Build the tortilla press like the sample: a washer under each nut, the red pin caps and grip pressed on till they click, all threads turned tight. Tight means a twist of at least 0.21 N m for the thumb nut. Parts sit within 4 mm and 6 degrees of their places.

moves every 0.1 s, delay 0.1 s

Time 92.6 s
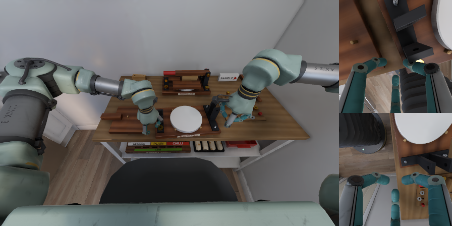C550 R560597322500600500557500582029t500478632i520511632m481511632e623534290 L473622331500600506598499520044t500528646i526485647m474485646e407543318

L520499492
L517499485t500504501
L512499480t500504501
L505499476t500502501
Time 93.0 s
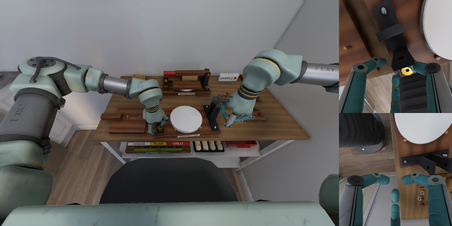C551 R560597322500600500557500582029t500478632i520511632m481511632e623534290 L479622332500600507598499521045t500531646i526485647m474485646e412544320

L497499476
L489499478t500497500
L481499484
L476500492t500496499
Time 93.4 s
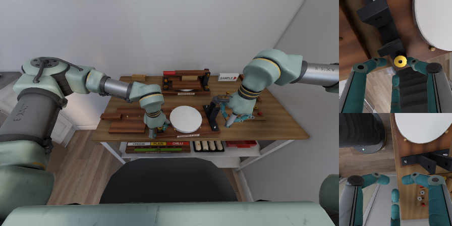C550 R559597322500600500557500582029t500478632i520511632m481511632e622534290 L480622325500600507598499520048t500535648i526485647m474485646e412544321

L476500502t500494499
L478499512t500494498
L485499520t500495498
L493499525t500498499
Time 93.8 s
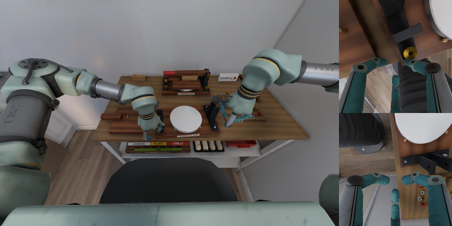C550 R559597322500600500557500582029t500478632i520511632m481511632e622534291 L474622324500600506598499520045t500530647i526485647m474485646e407544319

L503499523
L512499519t500502501
L518498511t500503501
L521499502
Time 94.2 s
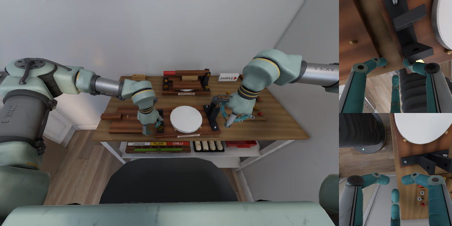C550 R560597322500600500557500582029t500478632i520511632m481511632e623534290 L473622331500600506598499520044t500528646i526485647m474485646e407543318

L520499492t500504501
L517499485
L512499485t500504501
Lt500502501
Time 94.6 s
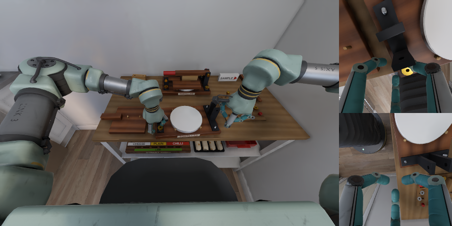C551 R560597322500600500557500582029t500478632i520511632m481511632e623534290 L479622332500600507598499521045t500531646i526485647m474485646e412544320

L502499492
hold
Lt500497499
hold
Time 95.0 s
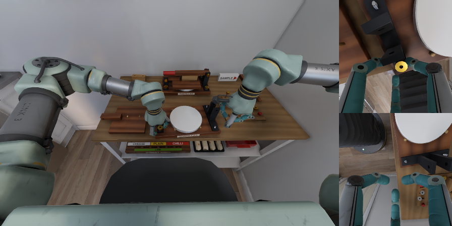C550 R559597322500600500557500582029t500478632i520511632m481511632e622534290 L481622329499600507598499521048t500535648i526485647m474485646e414544321

Lt500496499
L498499493t500495499
L497499486501500500500
L493499480t500495498
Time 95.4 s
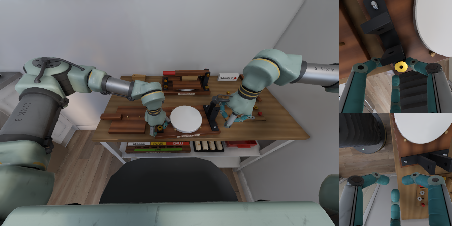C550 R559597322500600500557500582029t500478632i520511632m481511632e622534290 L481622329500600507598499520047t500534647i526485647m474485646e414544321

L488499479t500494498
L481499484
L476499491500499500500t500493498
L476499502
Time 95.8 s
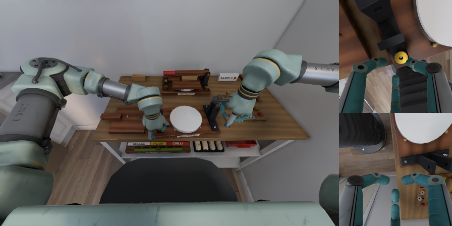C550 R559597322500600500557500582029t500478632i520511632m481511632e622534291 L479622324500600507598499520046t500532647i526485647m474485646e411544321

L480499511t500498500
L487499518t500503501
L494499522
L503499521t500504501
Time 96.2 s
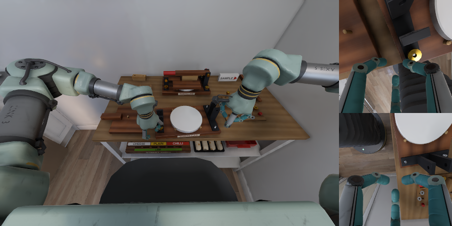C550 R560597322500600500557500582029t500478632i520511632m481511632e623534291 L473622326500600507598499521043t500527646i526485647m474485646e406544318

L511499519
L518499511t500504501
L522499503t500505502
L522499493t500506502
